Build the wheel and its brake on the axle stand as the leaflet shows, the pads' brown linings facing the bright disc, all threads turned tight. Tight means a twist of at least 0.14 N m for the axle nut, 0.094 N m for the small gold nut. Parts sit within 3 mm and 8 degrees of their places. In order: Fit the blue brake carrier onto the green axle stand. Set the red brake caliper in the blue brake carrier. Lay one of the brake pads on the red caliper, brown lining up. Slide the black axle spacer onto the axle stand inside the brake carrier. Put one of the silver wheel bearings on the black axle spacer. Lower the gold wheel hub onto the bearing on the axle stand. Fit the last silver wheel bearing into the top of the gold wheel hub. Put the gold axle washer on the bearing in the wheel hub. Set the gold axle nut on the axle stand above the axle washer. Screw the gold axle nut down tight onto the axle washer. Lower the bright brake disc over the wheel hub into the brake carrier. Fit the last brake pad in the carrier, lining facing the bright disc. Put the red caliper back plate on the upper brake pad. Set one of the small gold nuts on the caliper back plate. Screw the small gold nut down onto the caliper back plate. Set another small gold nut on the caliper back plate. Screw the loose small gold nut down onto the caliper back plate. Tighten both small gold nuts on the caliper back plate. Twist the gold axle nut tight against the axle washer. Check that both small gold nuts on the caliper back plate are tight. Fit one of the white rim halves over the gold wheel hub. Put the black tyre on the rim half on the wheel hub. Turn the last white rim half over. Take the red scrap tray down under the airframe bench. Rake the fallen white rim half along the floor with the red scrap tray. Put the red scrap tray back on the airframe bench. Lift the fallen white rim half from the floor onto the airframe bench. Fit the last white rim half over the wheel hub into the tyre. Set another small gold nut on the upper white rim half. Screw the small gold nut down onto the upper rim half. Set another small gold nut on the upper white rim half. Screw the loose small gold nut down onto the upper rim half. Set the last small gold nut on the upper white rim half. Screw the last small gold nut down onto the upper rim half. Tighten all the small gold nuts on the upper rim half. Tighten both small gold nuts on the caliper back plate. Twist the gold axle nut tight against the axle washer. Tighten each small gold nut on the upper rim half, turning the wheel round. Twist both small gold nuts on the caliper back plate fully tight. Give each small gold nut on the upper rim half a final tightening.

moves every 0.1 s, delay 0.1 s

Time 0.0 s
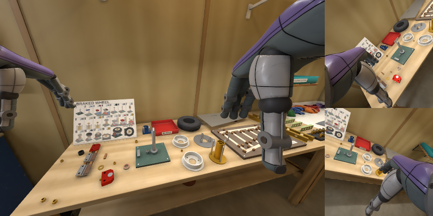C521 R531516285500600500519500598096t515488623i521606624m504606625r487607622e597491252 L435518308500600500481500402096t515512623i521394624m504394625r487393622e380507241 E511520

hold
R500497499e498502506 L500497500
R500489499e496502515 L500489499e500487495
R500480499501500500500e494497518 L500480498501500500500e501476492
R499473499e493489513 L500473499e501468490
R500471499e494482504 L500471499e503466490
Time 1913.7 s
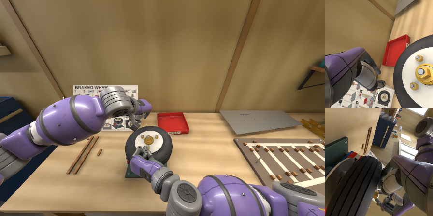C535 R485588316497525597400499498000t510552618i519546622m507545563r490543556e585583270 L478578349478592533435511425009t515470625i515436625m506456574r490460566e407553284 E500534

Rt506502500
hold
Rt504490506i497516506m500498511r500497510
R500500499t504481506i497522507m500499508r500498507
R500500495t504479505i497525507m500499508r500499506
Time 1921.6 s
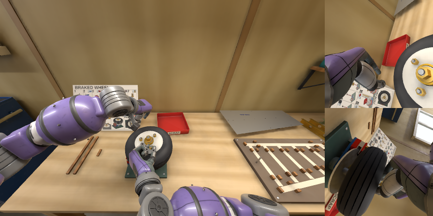C535 R490588317536524590407500537002t516534624i516558626m507545563r489543556e566593267 L478578349478592533435511425009t515470625i515436625m506456574r490460566e407553284 E500534

R500501500t500504499i500496499
R499501500t500499500i499500500
Rt500498500i499501500
Rt500498500i499502500
Rt501498500i500503500
Rt501497500i500503500
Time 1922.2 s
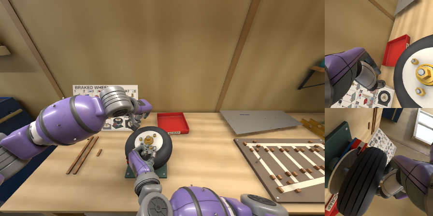C535 R489588317536524590407500537006t515531624i516560626m507545563r489543556e566594267 L478578349478592533435511425009t515470625i515436625m506456574r490460566e407553284 E500534

Ri500503500
Ri500503500
R500500500i500503500
R501499499500499500500i499503500
R502497499500498500500
R501498499500495500500e510494505
R500499499500493500500t500501500m500500502r500499503
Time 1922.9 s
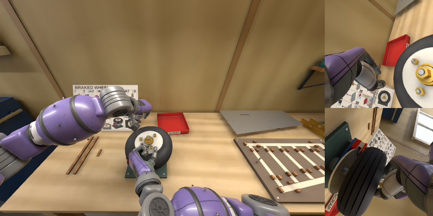C535 R490588317535524591407500536010t516529624i515564625m507545563r489543556e567593267 L478578349478592533435511425009t515470625i515436625m506456574r490460566e407553284 E500534

R500500500500491500500i500499500m500500504r501498506
R500500499500489500500m500497506r501497507
R501500499500487500500t499501500m499499507r500498506
R500500499500486500500
R500500500500485500500m500500503r500500502
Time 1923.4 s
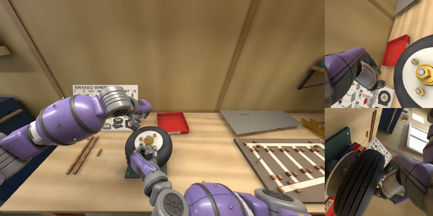C535 R489587317518524595402500519008t516530624i515564626m507542569r490540564e576589269 L478578349478592533435511425009t515470625i515436625m506456574r490460566e407553284 E500534

R500500500500484500500m500500502
R500500500500483500500m500500502
R500500501500483500500
R499500501500484500500t500504499m500501501
R499500501500485500500
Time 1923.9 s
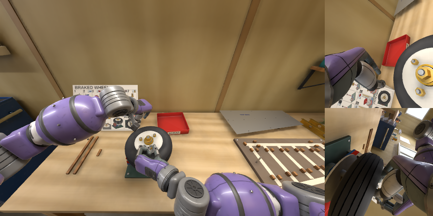C535 R488587316491524597400500491011t515527625i515564626m506543573r490540565e590579270 L478577349478592533435511425009t515470625i515436625m506456574r490460566e407553284 E500534

R498500502500486500500t500507499
R498500503500487500500
R498500503500489500500t501508499
R498500502499491500500t501509498
R498501500499494500500t502509498
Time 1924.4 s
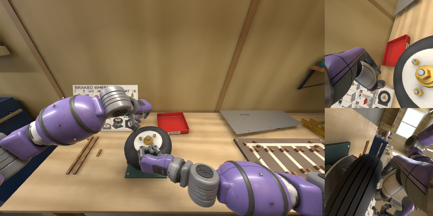C535 R487587317469523592405500468011t514527625i515563626m506543573r490540565e598570270 L478578349478592533435511425009t515470625i515436625m506456574r490460566e407553284 E500534

R499501499500496500500
R498501499
Rt503508498
hold
Rt503508498
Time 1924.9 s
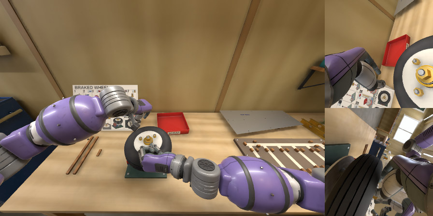C535 R487587317463524590407500462009t514529624i515563626m506543573r490540565e600567271 L478578349477592533435511425009t515470625i515436625m506456574r490460566e407553284 E500534

Rt503508498
hold
Rt504508499
R499501499
R502501498500498500500
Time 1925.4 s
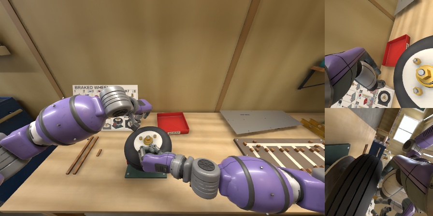C535 R487587317463524590407500462008t514530624i515563626m506543573r490540565e600567271 L478578349478592533435511425009t515470625i515436625m506456574r490460566e407553284 E500534

R505502498500496500500
R505502499500492500500
R503502500500488500500
R502501501500485500500t502504498
R502500501499484500500
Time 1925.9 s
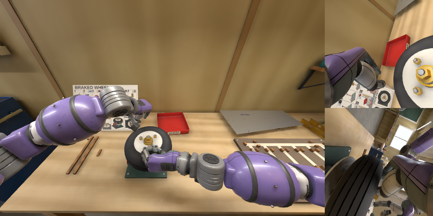C535 R489588316451524584414500450005t516533624i515563626m506543573r490540565e603563270 L478578349478592533435511425009t515470625i515436625m506456574r490460566e407553284 E500534

R502500501499486500500t501503499
R501500501500490500500t501502499
R500500500500494500500
Rt500501500
Rt500501500
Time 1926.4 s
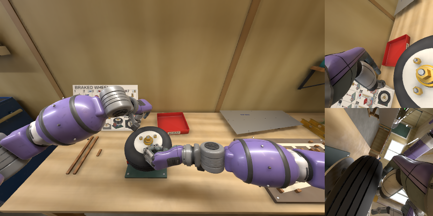C535 R489588316436524573424500434006t517533623i515563626m506543573r490540565e605554274 L478578349478592533435511425009t515470625i515436625m506456574r490460566e407553284 E500534

Rt500501500
Rt499499500i500497500m500500501r500500501
R500500501t499498500i501495500
R500501502i501494500
R500501503i500494500
Ri500496500
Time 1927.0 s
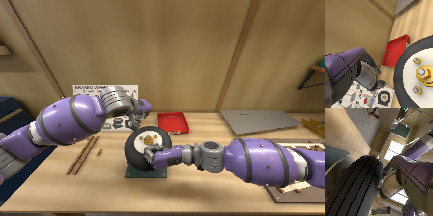C535 R489588317436524573425500434006t515530624i516559626m507543574r490540566e605554274 L478578349478592533435511425009t515470625i515436625m506456574r490460566e407553284 E500534

Rt500504499i501495498m500500499r500500499
Rt501509498i502490496m500500497r500500497
Rt501513496i503486494
Rm500500497r500500497
Ri502486495m500500497r500500497
Rm500500497r500500497
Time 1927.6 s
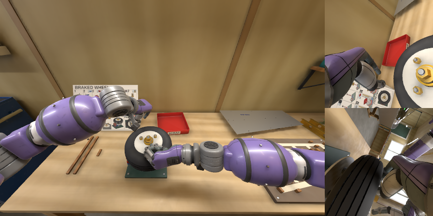C535 R489588317436524573425500434001t516534623i517557625m507544571r490540563e604554275 L478578349478592533435511425009t515470625i515436625m506456574r490460566e407553284 E500534

Rm500500497r500500497
Rm500500497r500501497
hold
Rt501510497m500500497r500501498
hold
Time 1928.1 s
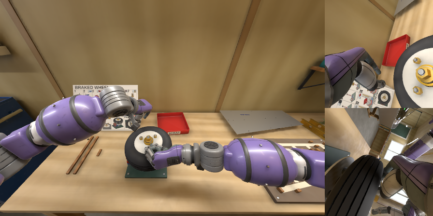C535 R489588317436524573425500434001t516534623i516557626m507544567r490541558e604554275 L478578349478592533435511425009t515470625i515436625m506456574r490460566e407553284 E500534

Rm500500497r500501498
hold
Rt501513496i503483493m500501499r500501499
R501500500500502500500t502517495i504480491
R500500500500504500500t502517494i504479490
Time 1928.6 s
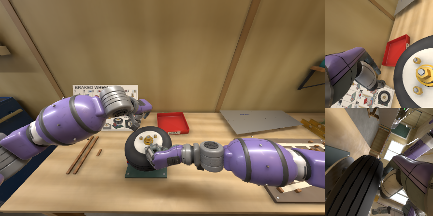C535 R489588317436524573425500434001t516534623i516557626m507544563r490542556e604554275 L478578349478592533435511425009t515470625i515436625m506456574r490460566e407553284 E500534

R500501500500506500500i503479491
R499501500500508500500t501516494
R498500500500509500500
R498500500500509500500
R499500500500508500500i504482493
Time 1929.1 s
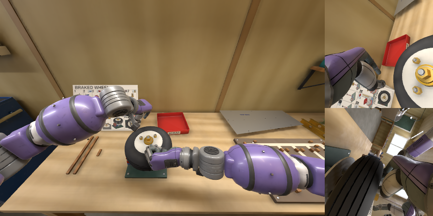C535 R489588317445524580418500443000t516537623i517552624m507545563r490543556e604558272 L478578349478592533435511425009t515470625i515436625m506456574r490460566e407553284 E500534

R500501501500506500500
Rt501514495i503484493
R499501505t501514495
Ri503486493
hold
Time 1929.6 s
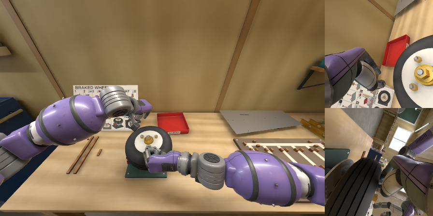C535 R489587316451524584414499450000t514542621i518548623m507545563r490543556e604562271 L478577349478592533435511425009t515470625i515436625m506456574r490460566e407553285 E500534

R501502508m500500499
R502502504t504513495
R505501499
R507501494
R507500491
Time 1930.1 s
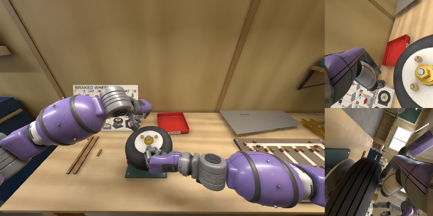C535 R490587315452524584413500450000t512543621i517549624m507545562r490543556e605562269 L478578349478592533435511425009t515470625i515436625m506456574r490460566e407553284 E500534

R505500492
hold
Rt506513495i503483492
hold
hold
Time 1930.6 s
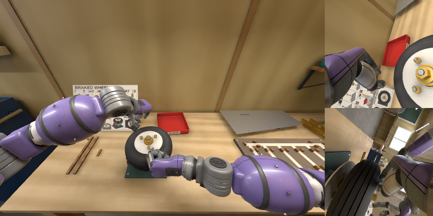C535 R492588312452524584413500450000t511543621i517549624m507545562r490543556e607562267 L478577349478592533435511425009t515470625i515436625m506456574r490460566e407553284 E500534

Rt505507498i501491496m500500503r500499502
Rt504496502i499505500m500499506r500498506
Rt504487503i498516502m500497509r500497507
Rt503487502i498517502m499499508r500498507
Rt501491501i498515501m499500506r500500505
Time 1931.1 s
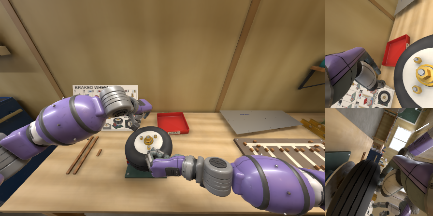C535 R492588312452524584413499450000t514538623i517554624m507543569r490540561e607562267 L478578349478592533435511425009t515470625i515436625m506456574r490460566e407553284 E500534

Ri498509500m500501502
Ri498503500m500501501
Ri499498500
Ri500496500
hold
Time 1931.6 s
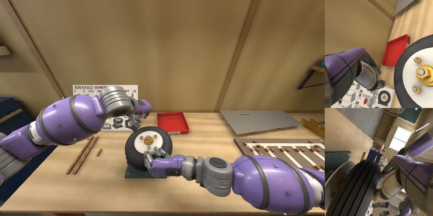C535 R492588312452524584413499450012t515529624i514568626m506544574r490540566e607562267 L478578349478592533435511425009t515470625i515436625m506456574r490460566e407553284 E500534

hold
Ri500499500
R499500500500501500500t500501500
R497500499500506500500t501503499i501496499r500500499
R495500499500512500500t500501500i500499500r500500499
R495500499500516500500r500499500e486523499
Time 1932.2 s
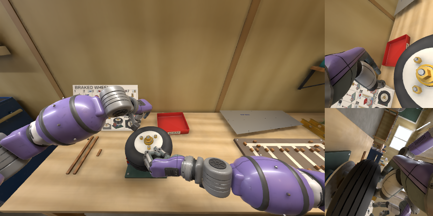C535 R491587312455524586412500453010t515529624i515564626m506544574r490540566e606563267 L478578349478592533435511425009t515470625i515436625m506456574r490460566e407553284 E500534

R495499500500517500500r500500501
R494499500500517500500
R494499501500517500500
R495500502500516500500
R496500504500513500500
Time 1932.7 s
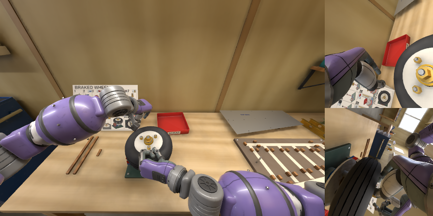C535 R489587313481525595402499481010t515529624i515564626m506544574r490540567e596576267 L478577349478592533435511425009t515470625i515436625m506456574r490460566e407553284 E500534

R497501507501508500500
R498501509
R499501507
hold
hold
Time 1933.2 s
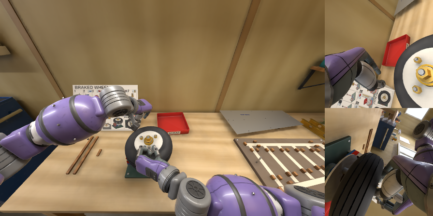C535 R488587316494524597400500494010t515529624i515564626m506544574r490540567e589581268 L478577349478592533435511425009t515470625i515436625m506456574r490460566e407553284 E500534

hold
Rt500504500i501494500
R499501501
Rt500504500
Rt500499500
Rt501505499i501493498m500500499r500500499
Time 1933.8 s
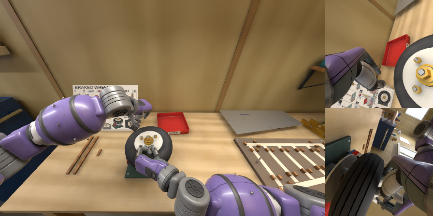C535 R488588316493524597400499493003t515533624i516559626m506544574r490540566e589581268 L478577349478592533435511425009t515470625i515436625m506456574r490460566e407553284 E500534

Rt501512496i502486495m500500497r500500497
R500501500t502517494i503482492
Rt502515495i503483493m500500497r500500497
Rm500500497r500500497
Rt502518494i503482493m500500497r500500497
Rt501514495i501486494m500500497r500500497
Rt501513496i500487495m500500497r500500497
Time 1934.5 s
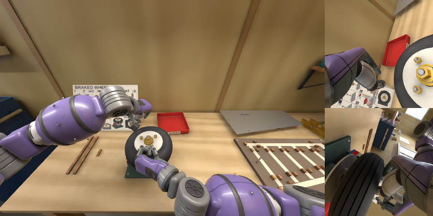C535 R488588316493524597400499493000t515536623i518555625m506544569r490540561e589581268 L478577349478592533435511425009t515470625i515436625m506456574r490460566e407553284 E500534

R500500500m500500497
Rt502510497i502491497m500500497r500501497
Rt502509497m500500497
Rt501507498i501493498
Rt501506498i501494498m500501498r500501499
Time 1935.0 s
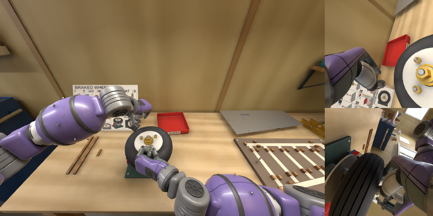C535 R488588316493524597400499493000t515536623i517555625m506544564r490541557e589581268 L478577349478592533435511425009t515470625i515436625m506456574r490460566e407553284 E500534

Rt500504499i500495499m500501499r500502500
R500500500500501500500t500503499i500496499m500500501r500501501
R500500500500503500500t501502499i500497499m500499503r500500502
R499500500500505500500m500499504r500499503
R498500500500507500500t500502500m500499504r500499503
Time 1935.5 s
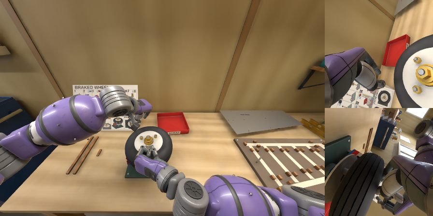C535 R488588316496524597400499496000t515535624i516556625m506544565r490542558e588582268 L478577349478592533435511425009t515470625i515436625m506456574r490460566e407553284 E500534

R498500500500509500500t500504499m500500503r500499503
R498500500500510500500t501507499i501495499
R498500501500511500500t501505499i501496499
R498500501500511500500
R499500501500510500500t500504499i500496499
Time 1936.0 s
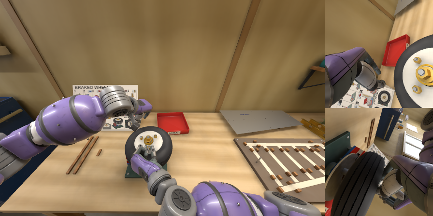C535 R488588316512524596401499513002t515533625i516557626m506544569r490541561e579588267 L478577349478592533435511425009t515470625i515436625m506456574r490460566e407553284 E500534

R499500501500508500500t500504499i500497499m500500501r500500501e484506500
R499500501500506500500t500503499m500500502
R499500501500504500500r500499502
Rm500500502
Ri500497499
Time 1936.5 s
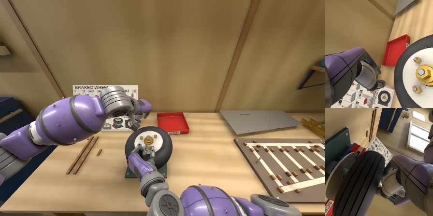C535 R488588317523524594403499524003t515533625i516557626m506544570r490541563e572592266 L478578349478592533435511425009t515470625i515436625m506456574r490460566e407553284 E500534

Rr500500501
hold
Rt500505499i500496499
R500500500500502500500i501495499m500500499r500500499
R500500500500504500500
R499500501500508500500r500501498
R499500501500510500500t500504499i500496499
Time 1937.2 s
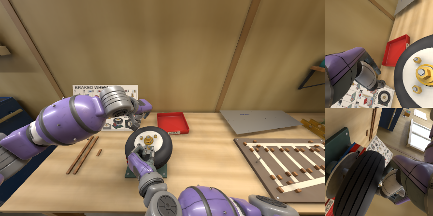C535 R488588316526524594404499527003t515533625i516558626m506544571r490540563e570593266 L478578349478592533435511425009t515470625i515436625m506456574r490460566e407553284 E500534

R498500501500511500500t500503499r499500500
R498500501500511500500i500497499r500499501
R499500501500508500500m500500501
R499500501500506500500r500500501
Rr500500501
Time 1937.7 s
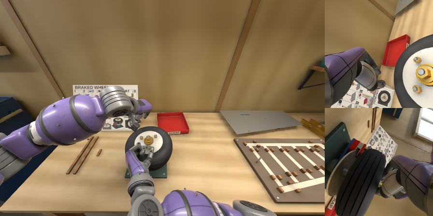C535 R487588317542524588410499543003t515533624i516558626m506544571r490540563e560596264 L478578349478592533435511425009t515470625i515436625m506456574r490460566e407553284 E500534

R500500500t500503499m500500501
Rr500500501
hold
Rt500504499i501496499
R500500500500502500500t500505499i501495499m500500499r500500499
R500500501500504500500
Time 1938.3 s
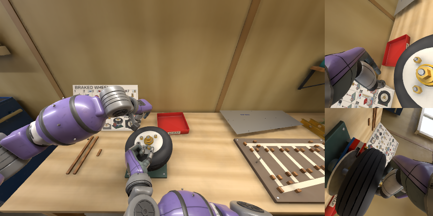C535 R487588317544524586411499545003t515533624i516558626m506544572r490540564e558597264 L478578349478592533435511425009t515470625i515436625m506456574r490460566e407553284 E500534

R499500501500507500500m500500498r500500498
R499500501500508500500t500504499e484500501
R499500501500508500500i500496499
R499500501500506500500t500503500m500500501r500500501
Ri500497499
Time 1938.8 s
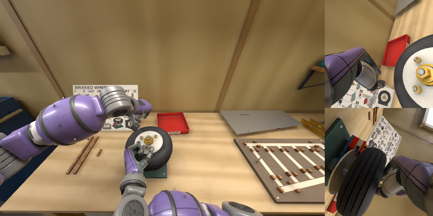C535 R487588317553524581417499555003t515533624i516557626m506544570r490540562e552597264 L478578349478592533435511425009t515470625i515436625m506456574r490460566e407553284 E500534

hold
Rt500503499m500500501r500500501
hold
Rt500502499i500498499
Rt500501500i500499500
Rt500499500i500501500m500500499r500500499
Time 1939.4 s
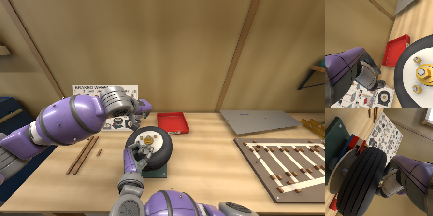C535 R487588317555524580418499557004t515532625i516558626m506544572r490540564e550598264 L478578349478592533435511425009t515470625i515436625m506456574r490460566e407553284 E500534

Rt500499500i500501500
Rt500498500i500502500
Rt500497500i499503500
Rt500495500i499507500m500500501r500500501
Rt500498500i499506500m500500502r500500502
Rt500501500i499505500r500500502
Ri500504500m500500502r500500502
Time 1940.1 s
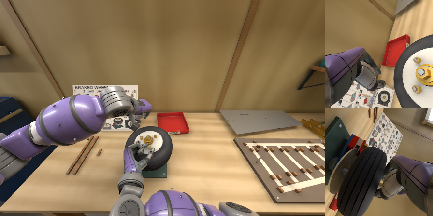C535 R487588317555524580418499557011t514527625i515562626m506544572r490540564e550597264 L478578349478592533435511425009t515470625i515436625m506456574r490460566e407553284 E500534

Ri500503499
hold
hold
Ri499500501
hold
Ri500499501
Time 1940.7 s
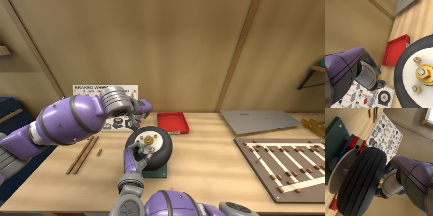C535 R487588317555524580418499557010t515529625i515565625m506544574r490540566e550598264 L478578349478592533435511425009t515470625i515436625m506456574r490460566e407553284 E500534

R502500499500496500500
R504499498500490500500
R505499498500482500500
R505500499500474500500
R507500499500466499500e571473510
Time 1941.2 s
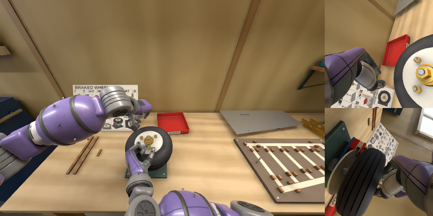C535 R488588316540524588409499541010t515529625i515564626m506544574r490540566e558597264 L478578349478592533435511425009t515470625i515436625m506456574r490460566e407553284 E500534

R508500499500461500500e582458511
R508500500500459500500e580447509
R508501501500460500500e567443505
R507501502500462500500
R506500502499468500500
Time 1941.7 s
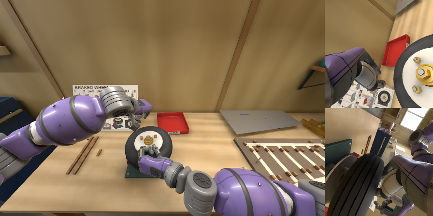C535 R489588316475523594403500475010t515529625i515564626m506544574r490540566e595576268 L478578349478592533435511425009t515470625i515436625m506456574r490460566e407553284 E500534

R505499503499477500500
R504499503499485500500
R502500502500492500500
R501500501500497500500
hold
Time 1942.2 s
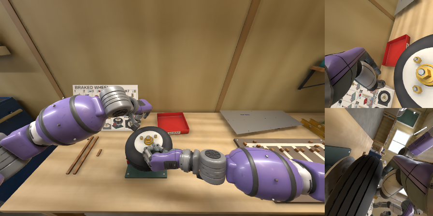C535 R490588317448524582416500446010t515529625i515564626m506544574r490540566e605560271 L478578349478592533435511425009t515470625i515436625m506456574r490460566e407553284 E500534

hold
R498501500t500506500i500494500
R497502500t501509498i501491498m500499499r500500499
Rt500503499i500496499m500499500r501500500
R499501501t500503499i500497499
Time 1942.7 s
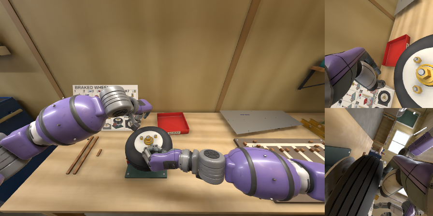C535 R489588317448524582416500446002t515534624i516559625m507544574r490540565e604560271 L478578349478592533435511425009t515470625i515436625m506456574r490460566e407553284 E500534

Rt501508498i501492498m500500499r500500499
Rt502516495i503485495m500500497r499500497
Rt503522492i504479492m500500497
Rt502519493i503482493m500500497r500500497
Rt501514495i500487494m500500497r500500497
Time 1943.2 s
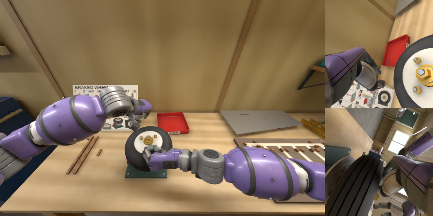C535 R489588317448523582416500446000t516538623i520554625m507543571r490540563e604560272 L478578349478592533435511425009t515470625i515436625m506456574r490460566e407553284 E500534

Rt501505499i498495498m500500497
Rt502504499i500496499m500500497r500501497
R500500500t503504499i501497499m500500497
Rt502503499i500497499m500500497r500501498
Rt502502499i500498499m500501498r500501499
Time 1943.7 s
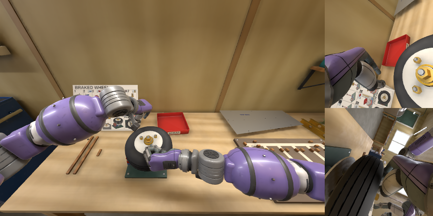C535 R489588317448524582416500446000t515536624i516556625m507544566r490541559e604560271 L478578349478592533435511425009t515470625i515436625m506456574r490460566e407553284 E500534

Ri500498499m500501501r500500501
Rm500500502
hold
Rt502506499i501494499
Rt502507498i501493498m500500499r500500499
R500500500500501500500i501493498m500500498r500501499
R500501500500503500500t499501500i500498499m500500499
